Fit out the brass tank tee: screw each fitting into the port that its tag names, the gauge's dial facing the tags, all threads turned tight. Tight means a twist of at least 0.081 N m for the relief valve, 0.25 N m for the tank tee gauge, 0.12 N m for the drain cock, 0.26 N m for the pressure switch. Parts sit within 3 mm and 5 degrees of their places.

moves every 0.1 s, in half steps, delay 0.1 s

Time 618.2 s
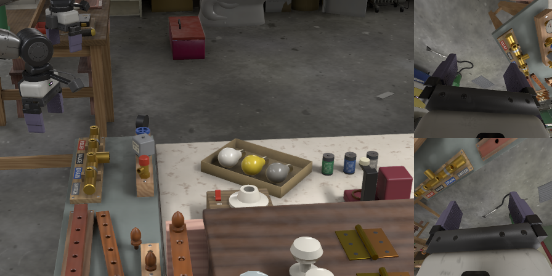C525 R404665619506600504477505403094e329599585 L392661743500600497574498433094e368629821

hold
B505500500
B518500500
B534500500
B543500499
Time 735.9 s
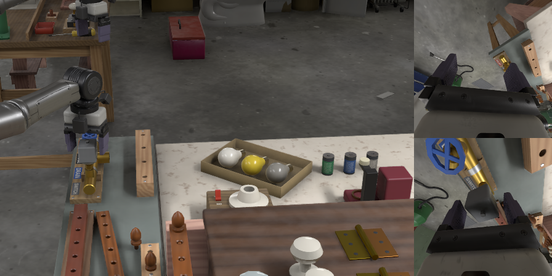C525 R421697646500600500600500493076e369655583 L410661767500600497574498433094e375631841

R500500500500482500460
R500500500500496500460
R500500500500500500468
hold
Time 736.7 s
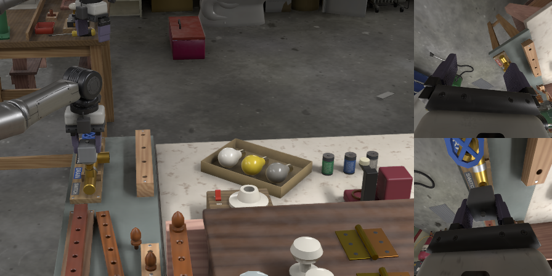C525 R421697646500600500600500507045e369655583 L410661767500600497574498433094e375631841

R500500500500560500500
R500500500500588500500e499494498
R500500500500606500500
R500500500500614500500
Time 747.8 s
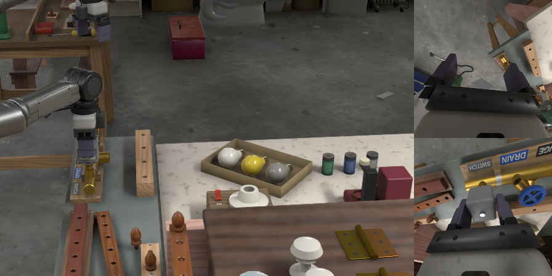C525 R421698646500600500492500600045e369653583 L410661767500600497574498433094e375631841

hold
hold
R501500502500536500500
R501500502500574500500
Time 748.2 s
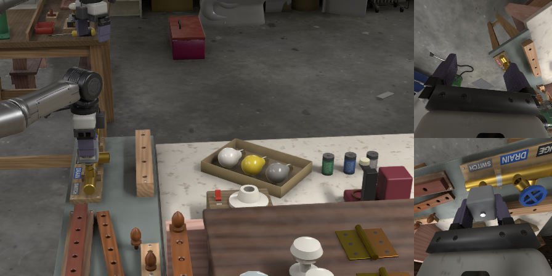C525 R421698646500600500503500600045e369653583 L410661767500600497574498433094e375631841

R501500502499596498500
R501500502499606498500
R501500502499610498500
R501500502499610498500
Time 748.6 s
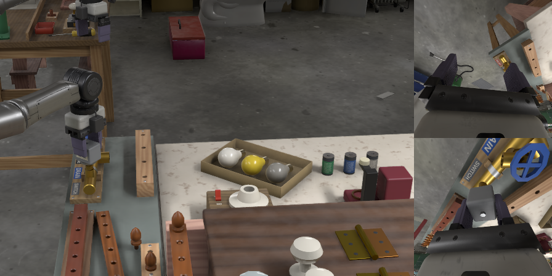C525 R421698646500600500571500570045e369654583 L410661767500600497574498433094e375631841

R501500502499610498500e499494498
R501500502500612500500
R501500502500612500500
R501500502500612500500
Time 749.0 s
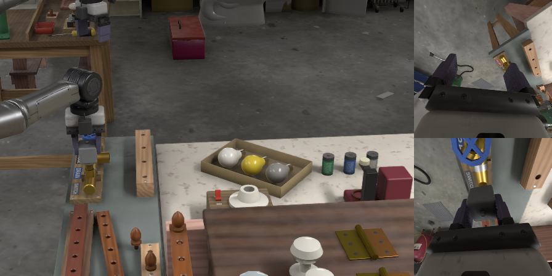C525 R421698646500600500600500494045e369654583 L410661767500600497574498433094e375631841

R501500502500610500500
R501500502500610500500
R501500502500612500500
R501500502500612500500
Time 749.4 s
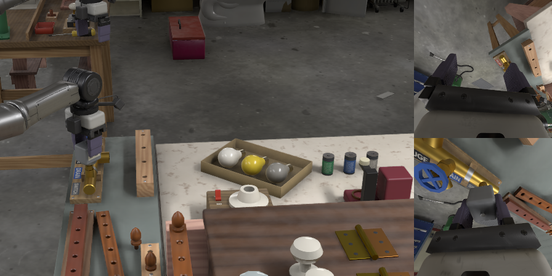C525 R421698646500600500563500422045e369655583 L410661767500600497574498433094e375631841

R501500502500612500500e503498503
R501500502500612500500
R501500502500610500500
R501500502500610500500
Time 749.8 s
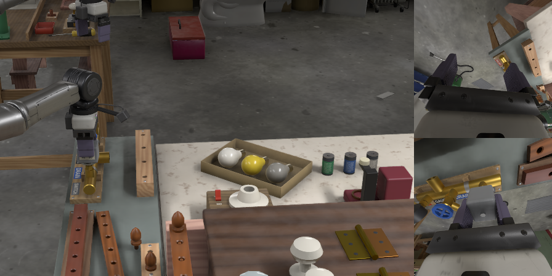C525 R421698646500600500484500401045e369655583 L410661767500600497574498433094e375631841

R501500502500612500500
R501500502500610500500e499496498
R501500502500602500500
R501500502500590500500
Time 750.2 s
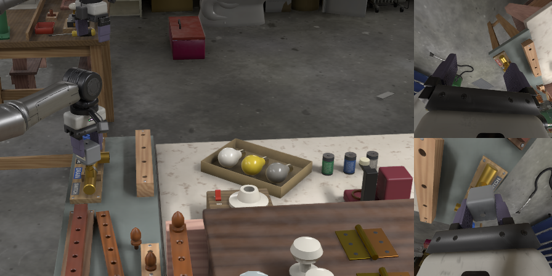C525 R421698646500600500418500443045e369655583 L410661767500600497574498433094e375631841

R501500502500570500500
R500500500500552500500
R500500500500538500500
R501500502500530500500
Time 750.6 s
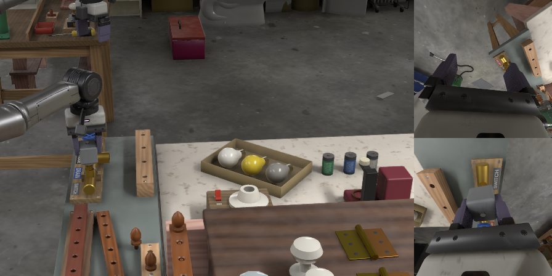C525 R421698646500600500402500481045e369656583 L410661767500600497574498433094e375631841

R501500502500522500500
R501500502500516500500
R500500500500510500500
hold
hold
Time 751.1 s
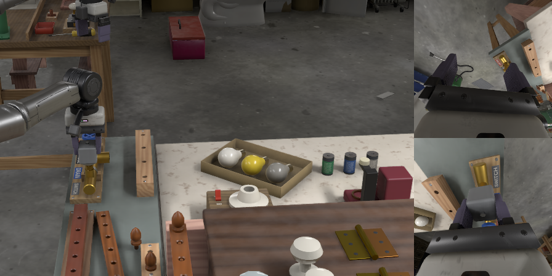C525 R421698646500600500401500489045e369656583 L410661767500600497574498433094e375631841

hold
R501500502500510500531
hold
hold
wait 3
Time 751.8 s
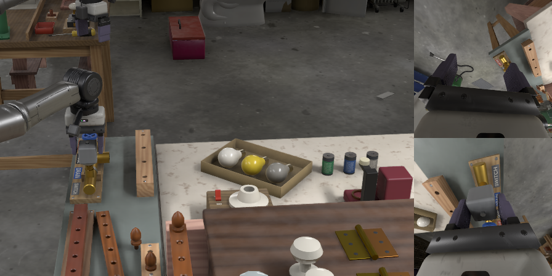C525 R421698647500600500400500492060e369656583 L410661767500600497574498433094e375631841

hold
hold
hold
hold
R499490498
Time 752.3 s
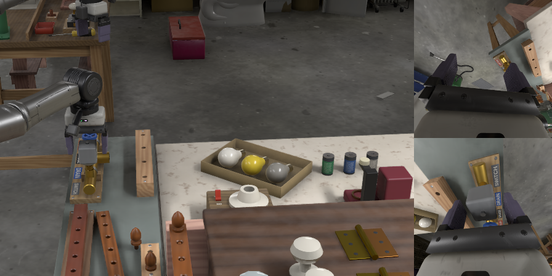C525 R421698646500600500400500494076e369656583 L410661767500600497574498433094e375631841

R500478500
R500464500
R502452499500498500500
R507438489499484496500
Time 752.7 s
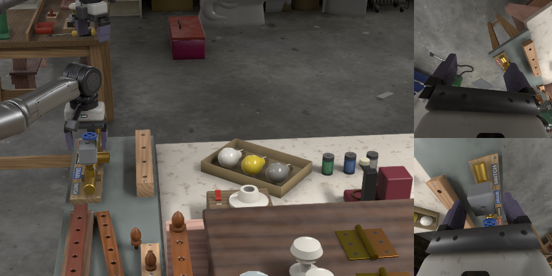C525 R421692646500600500400500494076e370654583 L410661767500600497574498433094e375631841

R511430479496466491500
R516428464494442485500
R523434453491422482500
R525442448486412480500e469474480
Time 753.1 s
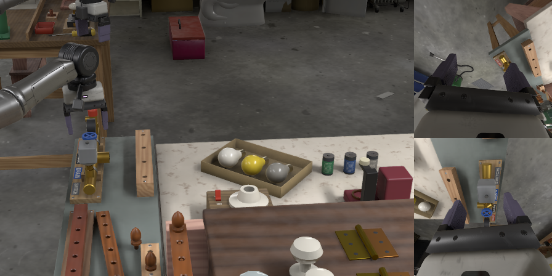C525 R424679642507600499405506469076e368650582 L410661767500600497574498433094e375631841

R526452450481410477500
R524462457477412479500
R519470465476418481500
R513480478479436484500
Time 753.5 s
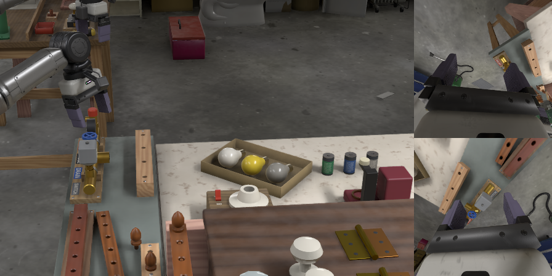C525 R430668630526596496453509412076e360646577 L410661767500600497574498433094e375631841

R508488486484458491500
R504494492492480495500
hold
R500500500500500500500
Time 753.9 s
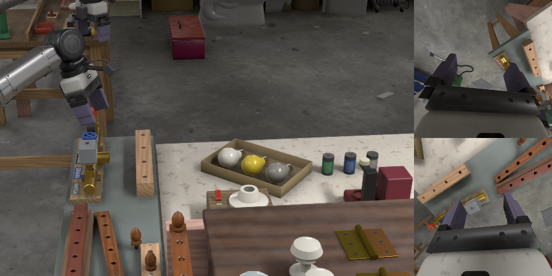C525 R431665628534594495478502402076e358646576 L410661767500600497574498433094e375631841

hold
hold
hold
hold
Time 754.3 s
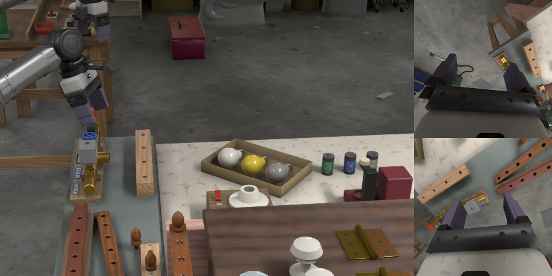C525 R431665628534594495478502402076e358646577 L410661767500600497574498433094e375631841

hold
hold
hold
hold
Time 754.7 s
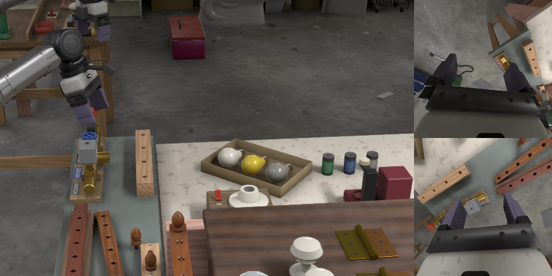C525 R431665628534594495478502402076e358646577 L410661767500600497574498433094e375631841

hold
hold
hold
hold
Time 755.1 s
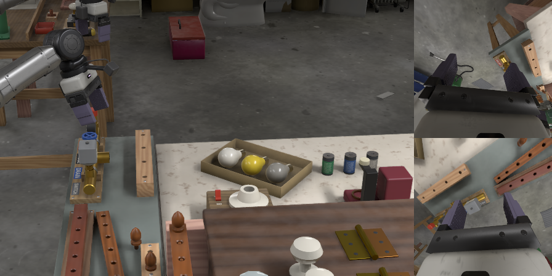C525 R431665628534594495478502402076e358646577 L410661767500600497574498433094e375631841

done
